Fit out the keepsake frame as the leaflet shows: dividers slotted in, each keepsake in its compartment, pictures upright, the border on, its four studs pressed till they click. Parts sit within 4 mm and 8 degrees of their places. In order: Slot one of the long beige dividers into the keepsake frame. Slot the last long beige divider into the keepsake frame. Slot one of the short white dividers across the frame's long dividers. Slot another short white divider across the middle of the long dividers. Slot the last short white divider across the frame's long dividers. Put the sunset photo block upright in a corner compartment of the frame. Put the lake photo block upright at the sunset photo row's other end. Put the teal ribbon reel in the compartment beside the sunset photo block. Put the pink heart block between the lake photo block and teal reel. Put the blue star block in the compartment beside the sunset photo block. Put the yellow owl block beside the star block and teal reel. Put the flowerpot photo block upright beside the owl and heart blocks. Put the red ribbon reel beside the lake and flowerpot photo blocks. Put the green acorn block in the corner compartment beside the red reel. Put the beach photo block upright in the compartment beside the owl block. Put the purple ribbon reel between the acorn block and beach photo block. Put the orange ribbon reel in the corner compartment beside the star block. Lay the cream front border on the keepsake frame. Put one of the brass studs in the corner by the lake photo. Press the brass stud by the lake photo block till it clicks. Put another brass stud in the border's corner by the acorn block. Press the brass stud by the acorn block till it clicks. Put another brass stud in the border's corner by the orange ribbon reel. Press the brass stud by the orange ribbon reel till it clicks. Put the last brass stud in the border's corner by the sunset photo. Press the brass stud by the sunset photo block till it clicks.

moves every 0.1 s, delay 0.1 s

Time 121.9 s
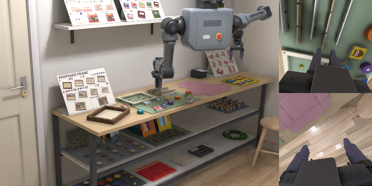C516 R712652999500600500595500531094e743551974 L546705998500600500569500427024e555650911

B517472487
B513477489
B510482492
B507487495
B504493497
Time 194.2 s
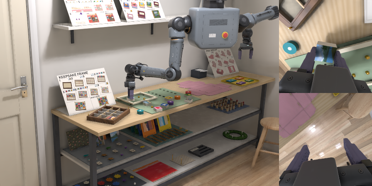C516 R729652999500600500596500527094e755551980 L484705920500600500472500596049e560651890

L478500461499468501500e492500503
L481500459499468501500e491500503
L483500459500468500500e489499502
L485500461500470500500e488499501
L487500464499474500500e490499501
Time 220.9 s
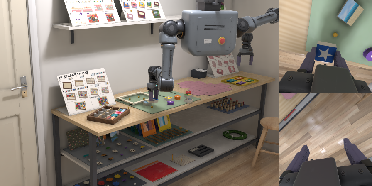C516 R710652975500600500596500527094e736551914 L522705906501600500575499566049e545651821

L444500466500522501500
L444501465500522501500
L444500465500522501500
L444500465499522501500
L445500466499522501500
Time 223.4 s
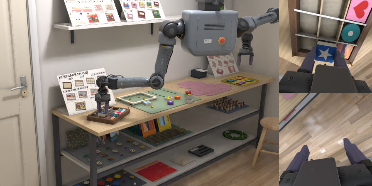C516 R710652975500600500596500527094e736551914 L439712855500600500592500460049e529651842

L500509500
L500509500
L500508500500500500510
L500506500
L500503500
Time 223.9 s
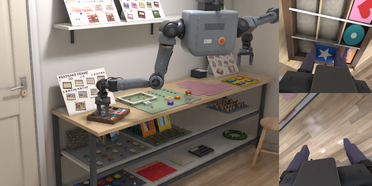C516 R710652975500600500596500527094e736551914 L439717855500600500592500460049e528651841

hold
hold
hold
hold
hold
L500493500
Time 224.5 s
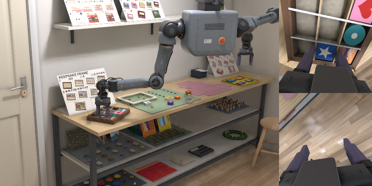C516 R710652975500600500596500527094e736551914 L439717855500600500592500460059e528651841

L500484500500500500507
L503476504
L509473509500501500500
L521482520500502500500
L531492529500503500500
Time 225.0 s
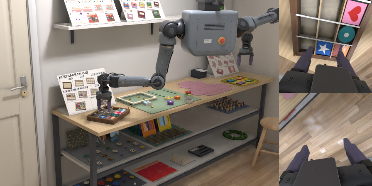C516 R709652975500600500596500527094e736551914 L444706859500600500591501459066e533652843

L540499537500504499500
L544500541500505499500
L545500543500505500500
L546501543500504500500
L545501543500504499500
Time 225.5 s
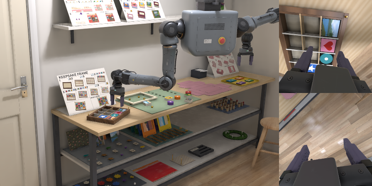C516 R710652975500600500596500527094e736551914 L468705881500600500587500451066e548652839

L545500543500505499500
L545500543501505500500
L545500543501505500500e500500491
L545500543500505499500
L544500542500504499500
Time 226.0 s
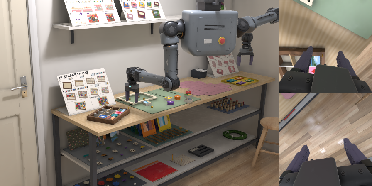C516 R710652975500600500596500527094e736551914 L493705905500600500582500443066e550652834

L545500543500504500500
L545501543500505500500
L544500543501505499500
L545500543501505499500
L545500544500505500500
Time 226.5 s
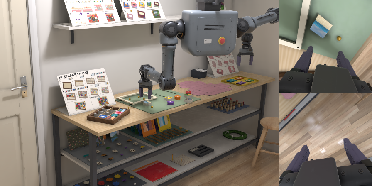C516 R710652975500600500596500527094e736551914 L518705928500600500577500436066e545653842

L544500543500504500500
L545499543501504499500
L546500543501505499500
L545500543500505500500
L544499543500505500500
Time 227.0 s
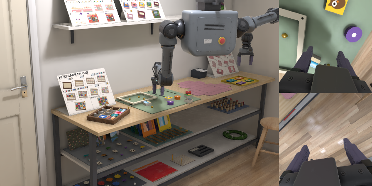C516 R710652975500600500596500527094e736551914 L541706950500600500572500430066e544651857

L542500540500504500500
L538503535501504499500
L527509525501503499500
L516515515
L506515506
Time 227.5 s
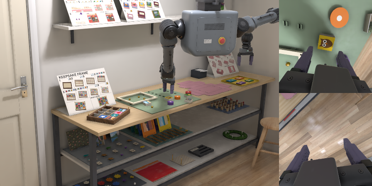C516 R710652975500600500596500527094e736551914 L560708968500600500567500426066e550643878

L501511501
L500506500
hold
L500500500
hold
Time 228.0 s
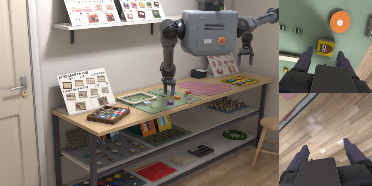C516 R710652975500600500596500527094e736551914 L561712969500600500567500426066e551642880

hold
hold
L500505500
L500510500
L500514500
L500515500500501500460
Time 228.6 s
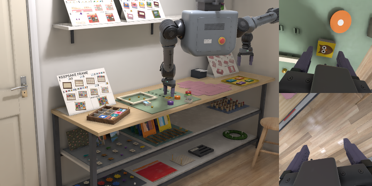C516 R710652975500600500596500527094e736551914 L561716969500600500567500426066e551642881

L500511500500501501460
L500506500500500501460
hold
hold
L500500500500500499460
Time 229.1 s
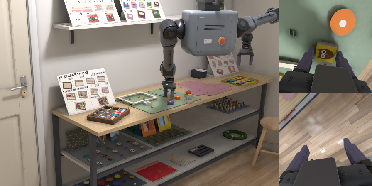C516 R710652975500600500596500527094e736551914 L561720969499600500566500425052e551641882

L500500500500500500490
L500500500500500500490
L500500500500500500490
hold
hold
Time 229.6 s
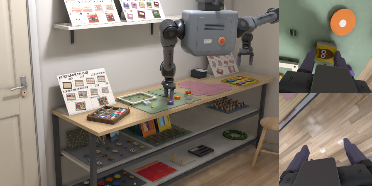C516 R710652975500600500596500527094e736551914 L561720969500600500566500425049e551641882

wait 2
L500492500
L499482500
L497472498500498500500
L495467495500495500500
L487476488500488500500
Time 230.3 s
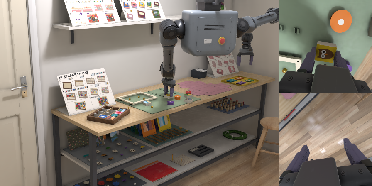C516 R710652975500600500596500527094e736551914 L561712968500600500567500426049e550642879

L477488480499480500500
L468497472499473500500
L464499469500468500500
L463500467500466500500
L462501467499467500500
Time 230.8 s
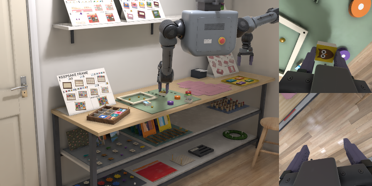C516 R710652975500600500596500527094e736551914 L545705955500600501594500466049e545649862

L462501467499467500500
L463500467500467500500
L463500467500467501500
L462501467499467501500
L462501468499467500500
